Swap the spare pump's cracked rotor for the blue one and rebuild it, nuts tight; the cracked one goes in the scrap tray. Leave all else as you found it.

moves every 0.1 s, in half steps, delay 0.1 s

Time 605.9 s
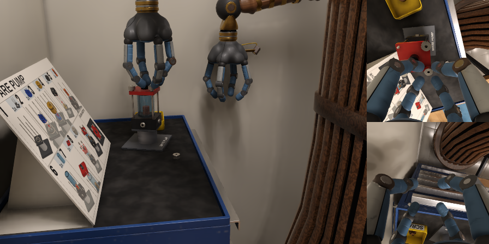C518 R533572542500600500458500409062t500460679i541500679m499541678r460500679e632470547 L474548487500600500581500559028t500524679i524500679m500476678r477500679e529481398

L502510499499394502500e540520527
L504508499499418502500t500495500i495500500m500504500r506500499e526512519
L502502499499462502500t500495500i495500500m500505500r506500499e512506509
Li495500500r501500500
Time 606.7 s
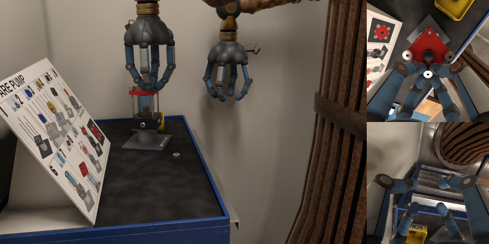C518 R533572542500600500458500409062t500460679i541500679m499541678r460500679e632470547 L474550487500600500514500599017t500519679i518500679m500482680r481499680e537486404

L502498499502524501500
L502498499502568501500t500493496e478490482
L502498499499598502500t500492496i489500494m501511494r513501493
L502498499500608500500t500492496i488502494m502512493r515499492e456476472
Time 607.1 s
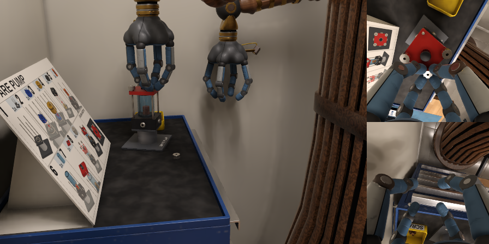C518 R533572542500600500458500409062t500460679i541500679m499541678r460500679e632470547 L474551487500600500546500589014t500517678i517499678m498483678r483501679e534484401

L502496499500612500500t500491496i487502493m503513493r516498492
L501496498500614500500t500491495i487503493e445468467
L501498498501612498500
L501496498501612498500i488503493r516497491e439458471
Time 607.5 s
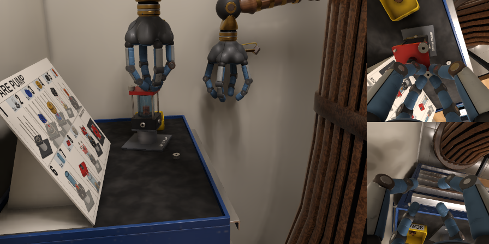C518 R533572542500600500458500409062t500460679i541500679m499541678r460500679e632470547 L474551487499600500594501534014t500517678i516499678m498483678r483501679e526479396

L502496499501612498500
L501498498500612500500e438450477
L501496498500612500500
L502496499501614498500e440444486
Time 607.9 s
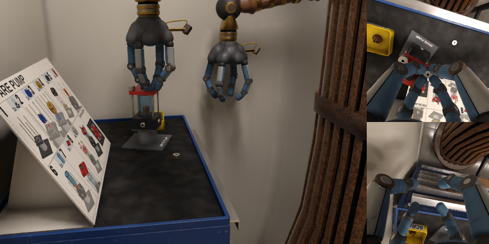C518 R533572542500600500458500409062t500460679i541500679m499541678r460500679e632470547 L474551487499600500588500452014t500517678i517500678m499483678r483500679e513470391

L502498499501612498500
L502498499501610498500i486503493e445444496
L502496499501610498500
L502498499500608500500
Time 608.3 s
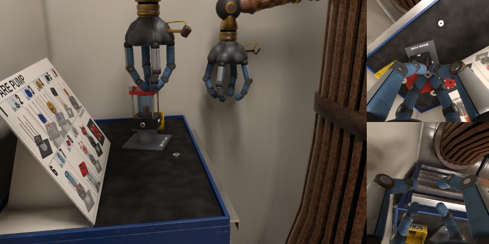C518 R533572542500600500458500409062t500460679i541500679m499541678r460500679e632470547 L474551487500600500522500402013t500517678i517500678m500483678r484500678e501458389

L502498499500606500500e455444506
L502496499500606500500
L502498499501604498500
L502498499501602498500e465450515
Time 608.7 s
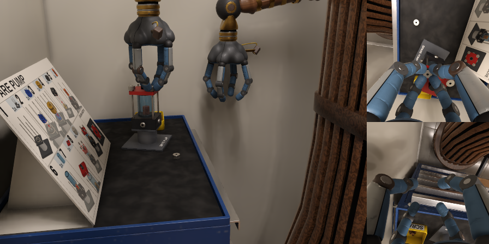C518 R533572542500600500458500409062t500460679i541500679m499541678r460500679e632470547 L474551487499600500444499417014t500517678i517500679m500483678r484500678e491447390

L502498499500602500500
L502498499500602500500i486504492r514496492
L502496499500602500500e472454519
L502498499500602500500
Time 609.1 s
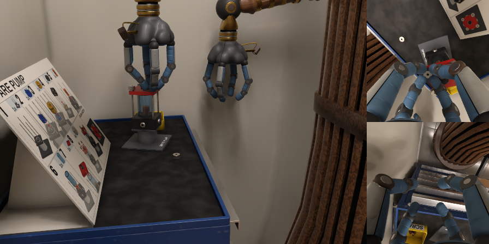C518 R533572542500600500458500409062t500460679i541500679m499541678r460500679e632470547 L474551487500600500402500481014t500517678i517500679m500483678r484500678e484436393

L502498499500602500500t500495498i493502496m501506497r508499496
L502496499500602500500t500501500i500499500m499500500r500501500e479456523
L501496498500578500500i501500500m500499500
L501494498501502498500t500501500i501500500m500499500r499500500
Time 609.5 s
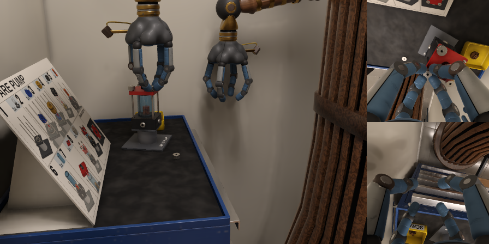C518 R533572542500600500458500409062t500459679i541500679m499541678r460500679e632470547 L474551487500600500417500556015t500517679i518500679m500482678r483499679e479427398

L503490497500432500500t500502500i502501500m501499499r499499499
L503490497500402500500t500503500i503500500m500499499r498500499e516534477
L503492497502398501500t500504500i504500500m500497499r496500499e518536480
L504494499500398500500i504500500m500497500r495500500e522538481
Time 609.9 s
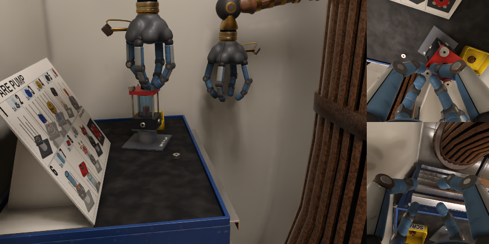C518 R533572542500600500458500409062t500460679i541500679m499541678r460500679e632470547 L474549487500600500404500527019t500519678i519500679m500480678r481499679e480429395

L504496499500398500500t500503500
L502500499499398502500m500498501
L502500499499398502500r499501500e528546487
L502498499500398500500
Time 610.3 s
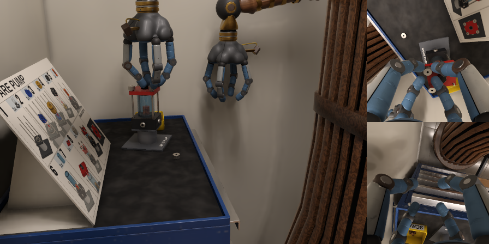C518 R533572542500600500458500409062t500460679i541500679m499541678r460500679e632470547 L474549487500600500412500452026t500523678i523500679m500478678r477499678e486439391

L502498499500396500500
L502500499500394500500e537550493
L502500499499394502500
L503500497499394502500
